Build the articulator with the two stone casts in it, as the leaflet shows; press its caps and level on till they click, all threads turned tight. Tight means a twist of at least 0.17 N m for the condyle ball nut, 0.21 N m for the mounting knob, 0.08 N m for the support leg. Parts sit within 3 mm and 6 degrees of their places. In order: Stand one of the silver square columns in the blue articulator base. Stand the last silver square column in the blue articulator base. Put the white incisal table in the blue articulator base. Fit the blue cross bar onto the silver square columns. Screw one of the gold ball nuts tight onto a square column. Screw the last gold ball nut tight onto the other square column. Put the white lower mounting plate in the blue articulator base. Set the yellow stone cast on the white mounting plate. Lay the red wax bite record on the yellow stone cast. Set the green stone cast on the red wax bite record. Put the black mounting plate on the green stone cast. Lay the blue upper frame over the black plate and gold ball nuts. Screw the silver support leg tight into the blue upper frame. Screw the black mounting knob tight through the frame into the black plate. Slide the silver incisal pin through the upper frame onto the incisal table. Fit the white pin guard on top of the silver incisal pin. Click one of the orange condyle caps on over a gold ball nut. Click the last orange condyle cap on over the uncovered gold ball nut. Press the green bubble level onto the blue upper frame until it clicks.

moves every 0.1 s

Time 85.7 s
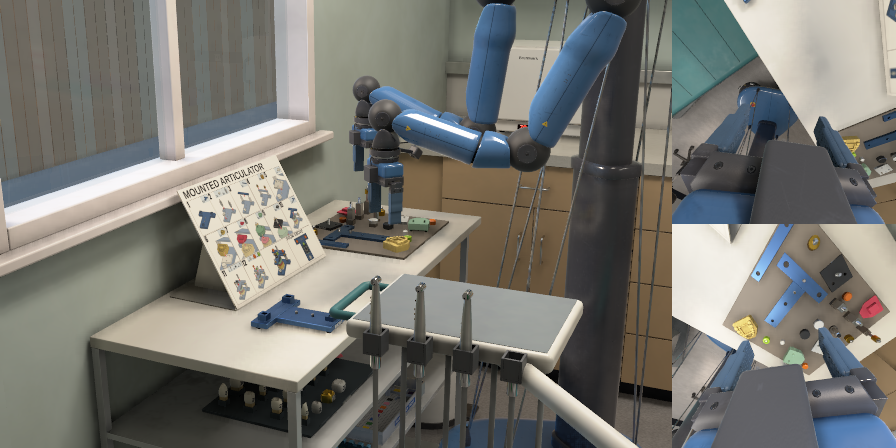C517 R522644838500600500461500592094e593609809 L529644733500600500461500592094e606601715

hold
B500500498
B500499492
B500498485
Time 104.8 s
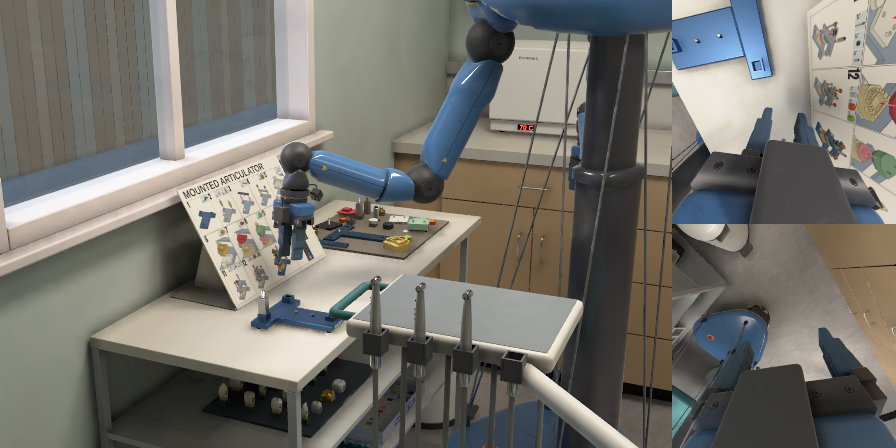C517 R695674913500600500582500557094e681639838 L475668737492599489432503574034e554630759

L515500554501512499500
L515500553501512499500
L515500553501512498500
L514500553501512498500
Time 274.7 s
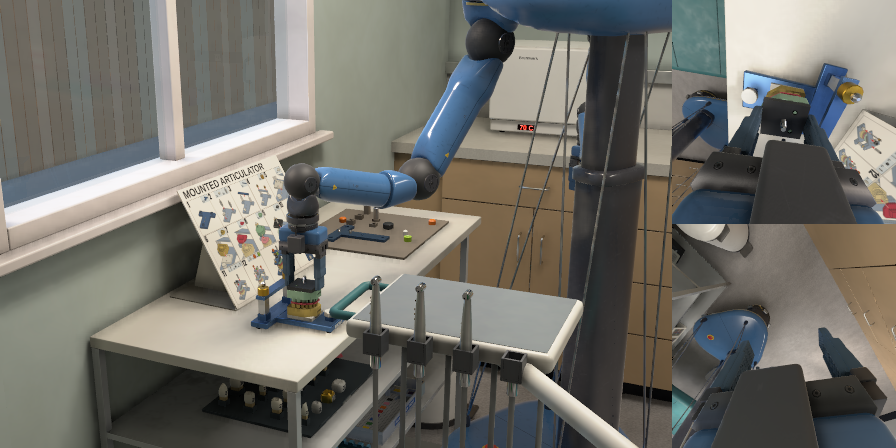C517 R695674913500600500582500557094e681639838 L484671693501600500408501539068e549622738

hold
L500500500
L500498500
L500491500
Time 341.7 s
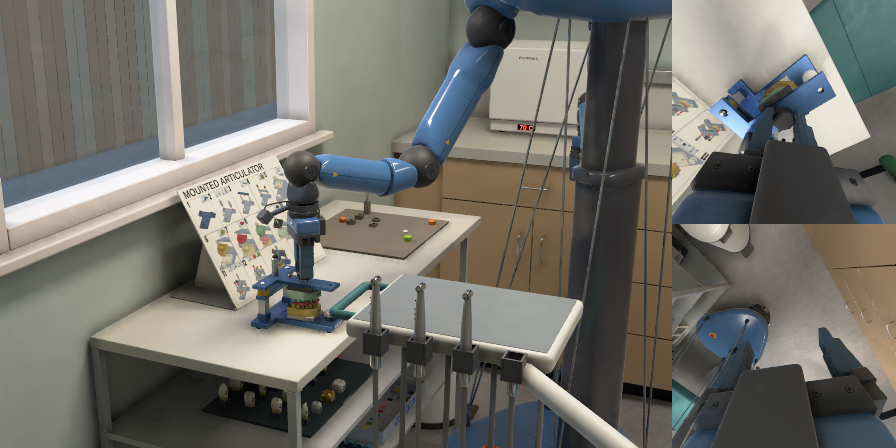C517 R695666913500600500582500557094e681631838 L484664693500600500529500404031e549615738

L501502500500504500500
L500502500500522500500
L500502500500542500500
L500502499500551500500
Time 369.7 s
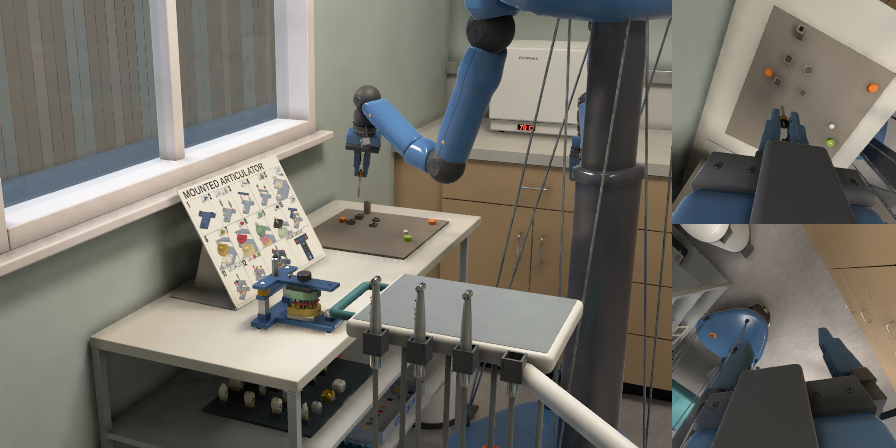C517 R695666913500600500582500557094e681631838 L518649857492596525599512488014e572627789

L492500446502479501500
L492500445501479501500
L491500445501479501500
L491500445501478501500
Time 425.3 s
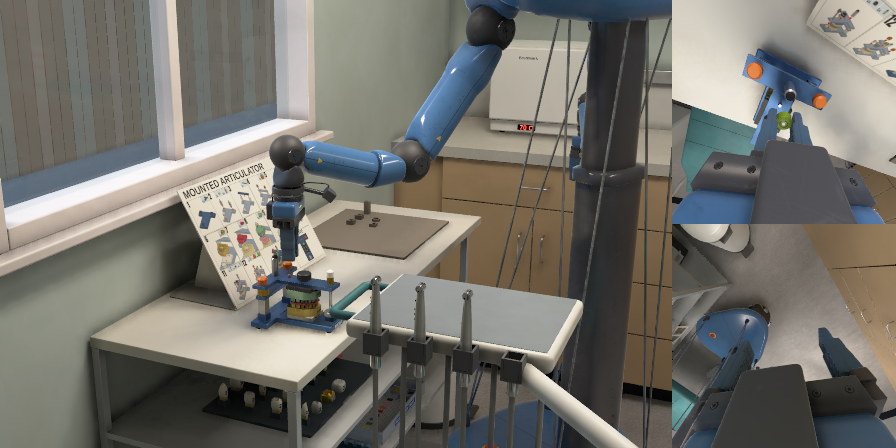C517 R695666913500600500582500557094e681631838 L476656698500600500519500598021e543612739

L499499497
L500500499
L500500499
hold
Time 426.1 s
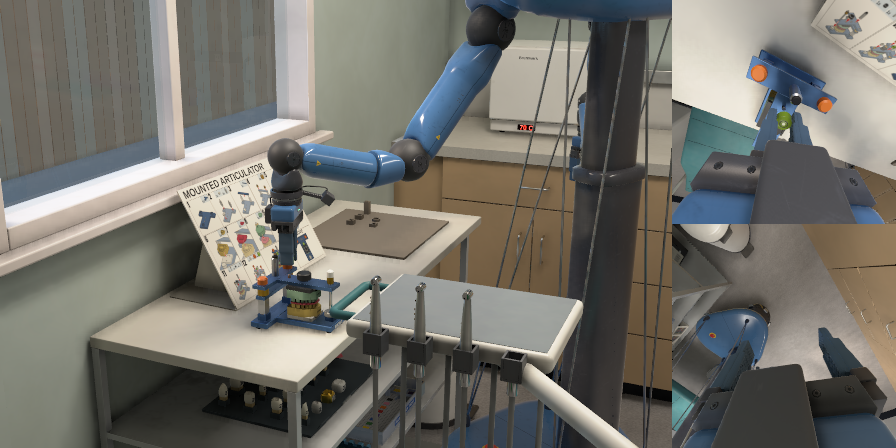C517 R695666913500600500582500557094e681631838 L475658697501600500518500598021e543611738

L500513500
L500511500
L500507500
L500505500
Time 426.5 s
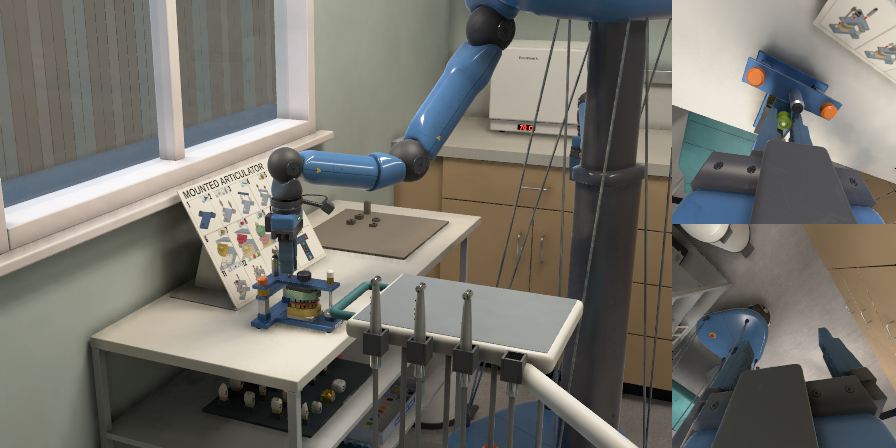C517 R695666913500600500582500557094e681631838 L475663697501600500518500598021e543611738

L500505500
L500505500
L500505500
L500506500
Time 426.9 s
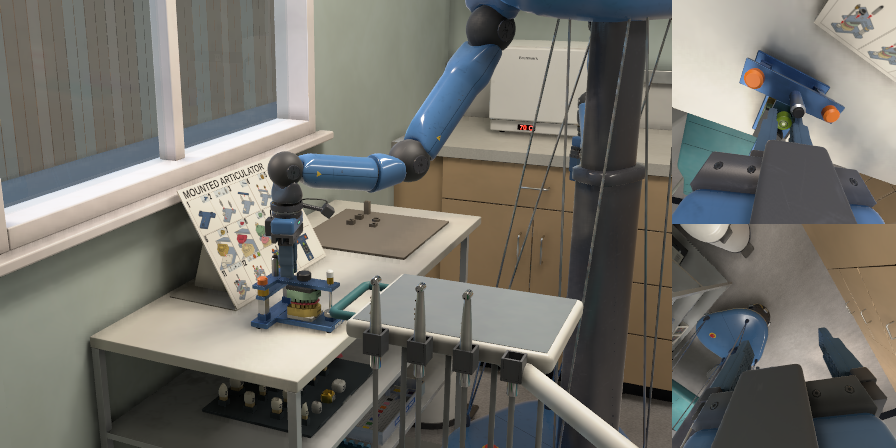C517 R695666913500600500582500557094e681631838 L475665697501600500518500598021e543612738

L500506500
hold
hold
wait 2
L500504500
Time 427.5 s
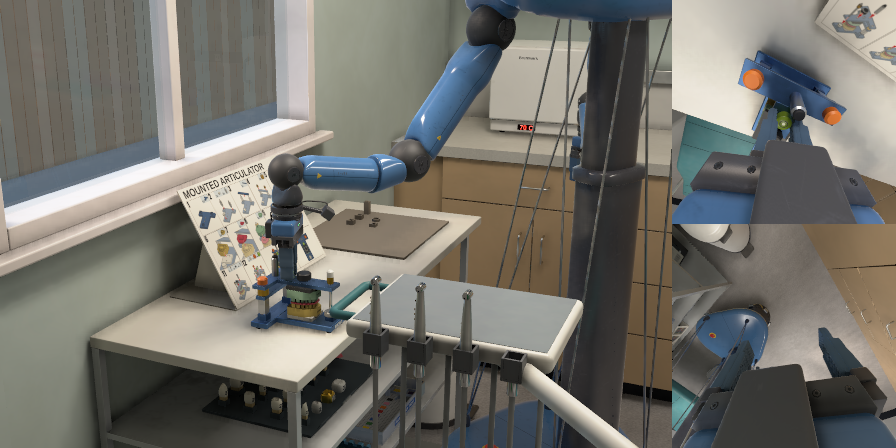C517 R695666913500600500582500557094e681631838 L475666697500600500518500598021e543612739

L500506500
L500508500
L500510500
hold
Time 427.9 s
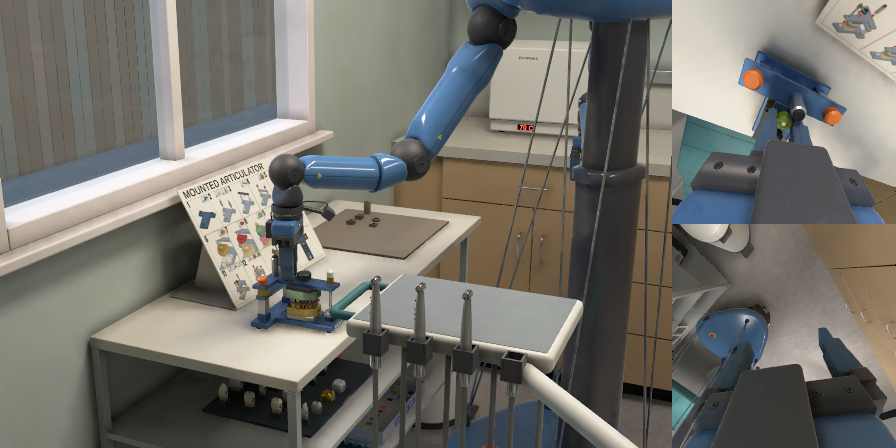C517 R695667913500600500582500557094e682631838 L475666697500600500518500598021e543611738

hold
L500506500
L500503500
L500501500
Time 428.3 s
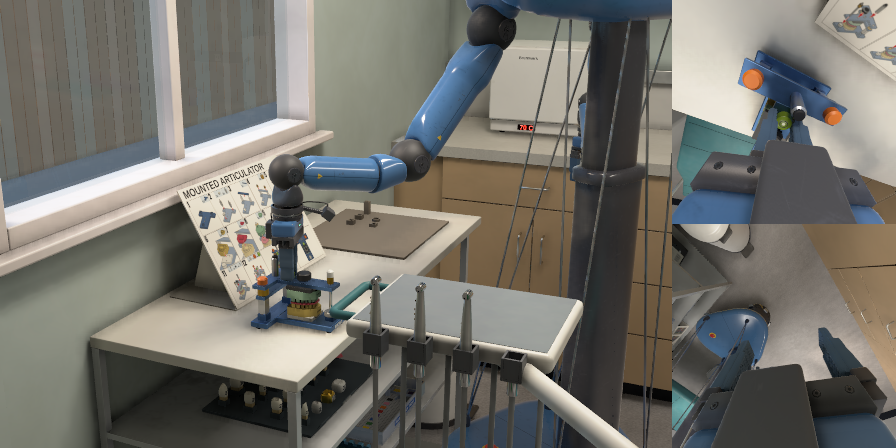C517 R695667913500600500582500557094e681631838 L475666697500600500518500598021e543612739

hold
L500500500
hold
hold
L500500500500500500512
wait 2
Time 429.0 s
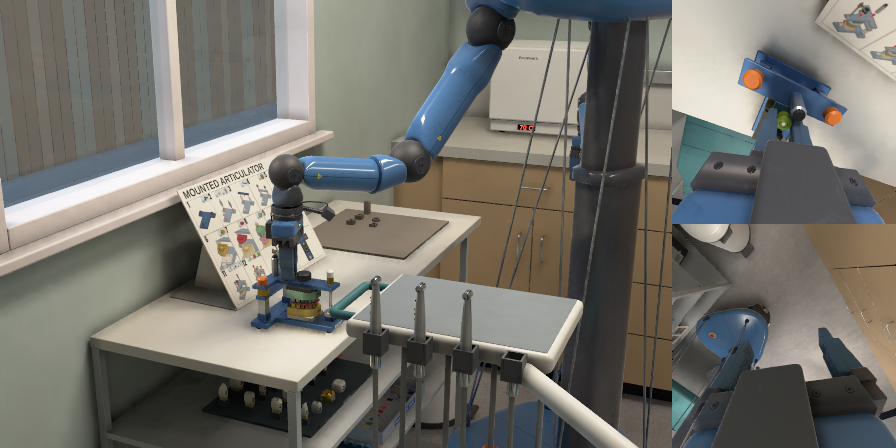C517 R695666913500600500582500557094e681631838 L475666697500600500518500598021e544612739

hold
hold
hold
L500496500
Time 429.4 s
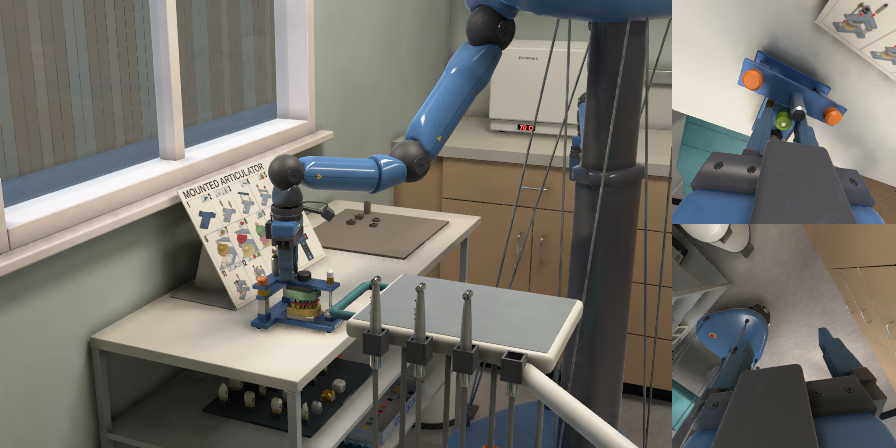C517 R695666913500600500582500557094e681631838 L475666697500600500518500598033e543612739

L500489500
L500480500
L500472500
L500470500
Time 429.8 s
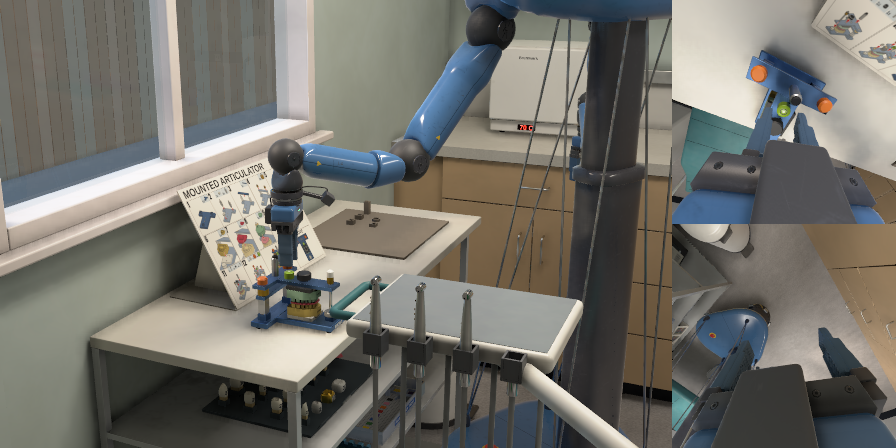C517 R695666913500600500582500557094e681631838 L475656697500600500518500598033e543611738

L500474500
L500482500
L500490500
L500495500500500500537
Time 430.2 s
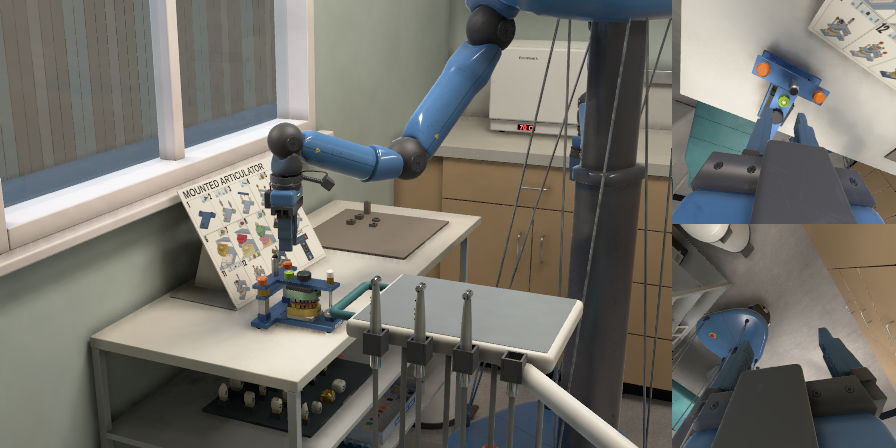C517 R695666913500600500582500557094e681631838 L475649697500600500518500598033e542610738

hold
L500499500
hold
hold
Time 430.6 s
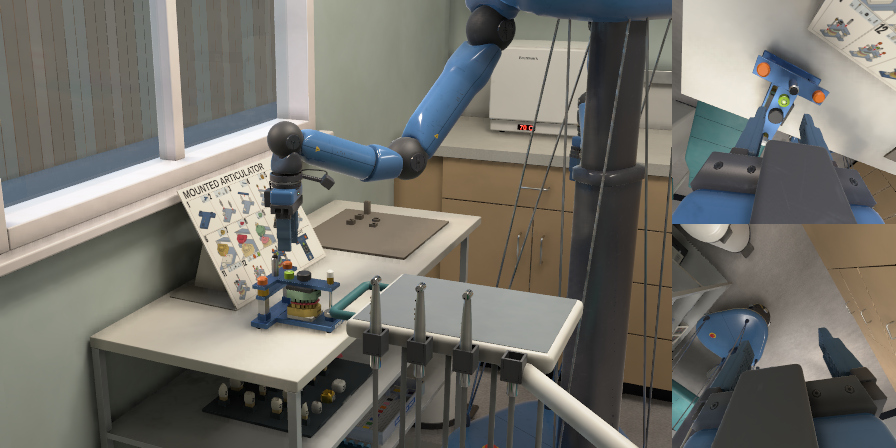C517 R695666913500600500582500557094e681631838 L475649697500600500518500598057e541610738

hold
hold
hold
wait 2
L507497501499500502500
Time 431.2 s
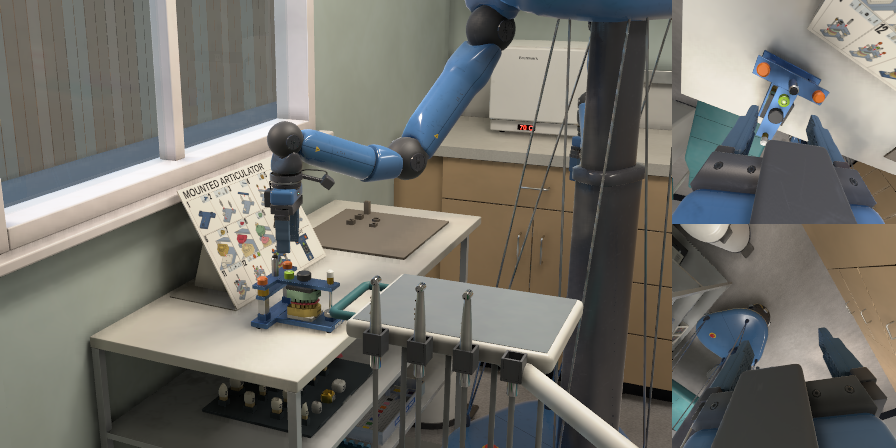C517 R695666913500600500582500557094e681631838 L476649697500600499518501598070e541610738

L515493503497500505500
L524489505494500509500
L532486506492500512500
L536484507491500512500
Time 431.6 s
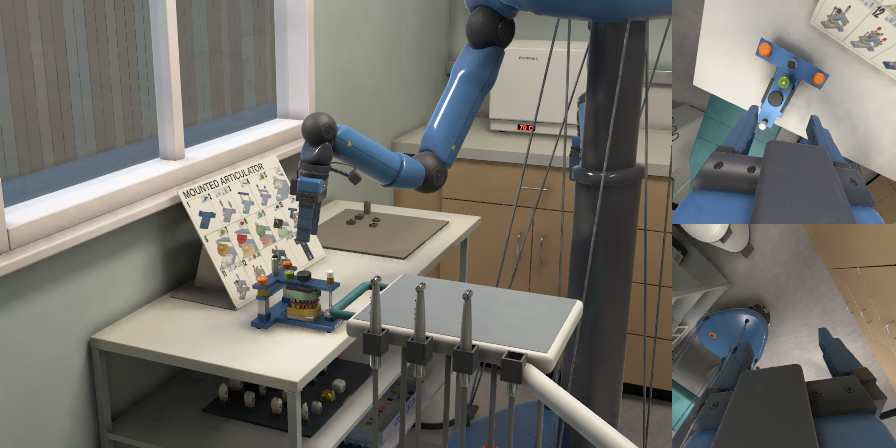C517 R695666913500600500582500557094e681631838 L487644699485598489517513598070e554620744

L536483507491500512500
L532485506491500511500
L528487505492500509500
L520491504495500507500
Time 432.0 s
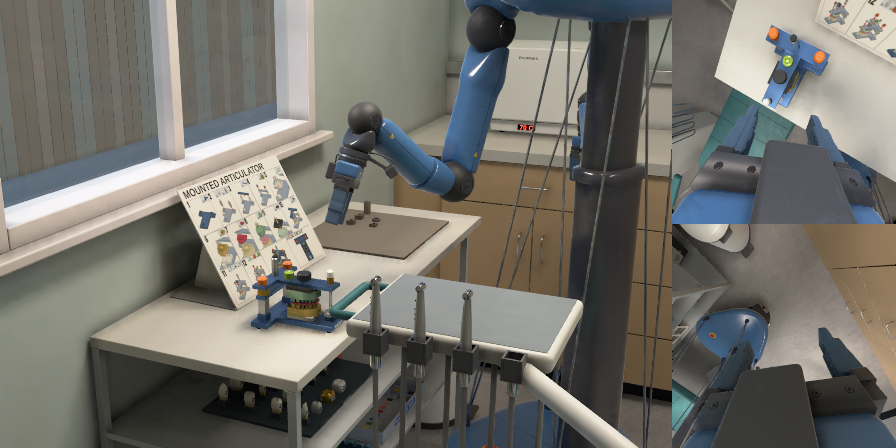C517 R695666913500600500582500557094e681631838 L501637702469592477513528595070e571628753

L513494502497500504500
L507497501498500502500
L503499500
hold
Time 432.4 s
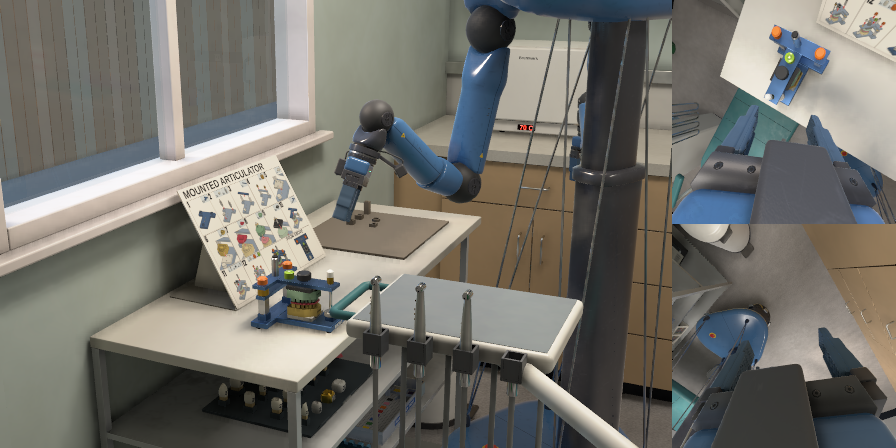C517 R695666913500600500582500557094e681631838 L504636703466591475513531594070e576629756

hold
hold
hold
hold
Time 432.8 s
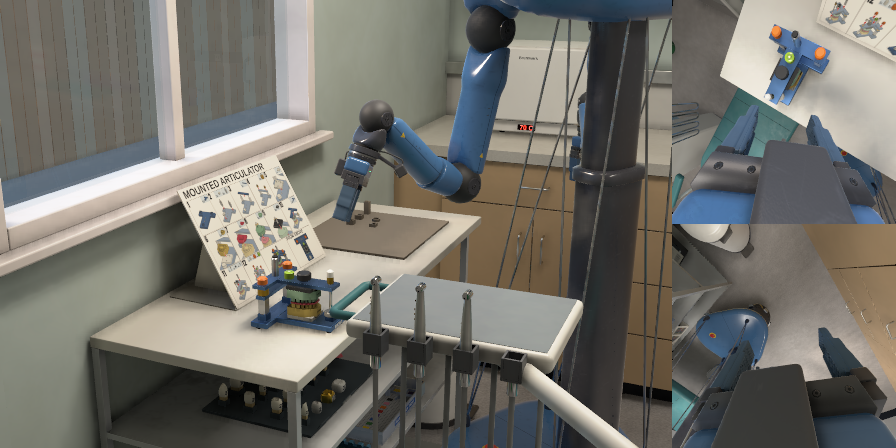C517 R695666913500600500582500557094e681631838 L504636703466591475513530594070e575629756

hold
hold
hold
hold
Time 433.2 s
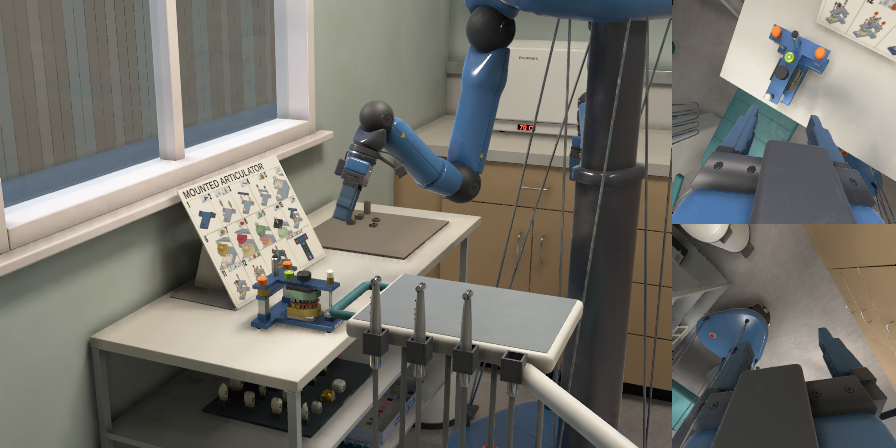C517 R695666913500600500582500557094e681631838 L504636703466591475513530594070e575629756

done
